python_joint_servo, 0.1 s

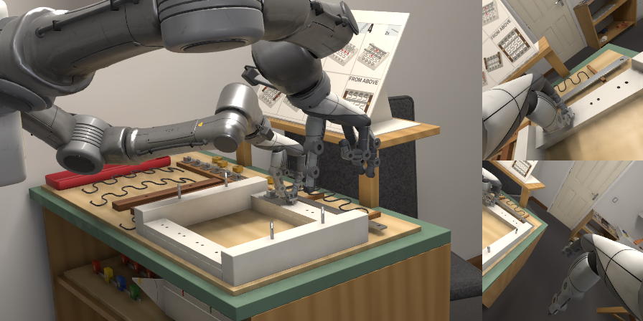R joints 55 103 -61 122 -108 48 -133, 505 -396 235, 0 0 -100, 100 -1 0, 104, tips 9 -10 133, 26 112 135, 7 113 135, -11 43 72. L joints 47 11 -48 82 10 -82 60, 723 -8 72, 3 0 -100, -100 -1 -3, 3, tips 16 -36 134, 17 -62 135, 7 -49 68, -11 -46 60. Torso joints 750. Base. Camera -300 -1278 592, 56 79 -26, 81 -59 -5
right.servo_j([0.960, 1.797, -1.056, 2.122, -1.876, 0.837, -2.326])
right.gripper.move(0.104)
right.move_thumb(0.009, -0.010, 0.133)
right.move_index(0.026, 0.112, 0.135)
right.move_middle(0.007, 0.113, 0.135)
right.move_ring(-0.011, 0.043, 0.072)
left.servo_j([0.824, 0.196, -0.842, 1.434, 0.171, -1.423, 1.043])
left.gripper.move(0.003)
left.move_thumb(0.016, -0.036, 0.134)
left.move_index(0.017, -0.062, 0.135)
left.move_middle(0.007, -0.049, 0.068)
left.move_ring(-0.011, -0.046, 0.060)
torso.move(0.750)
base.move(0.000, 0.000, 0.000)

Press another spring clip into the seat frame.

left.servo_j([0.814, 0.192, -0.848, 1.424, 0.162, -1.408, 1.046])
left.gripper.move(0.000)
left.move_thumb(0.017, -0.047, 0.131)
left.move_index(0.019, -0.052, 0.131)
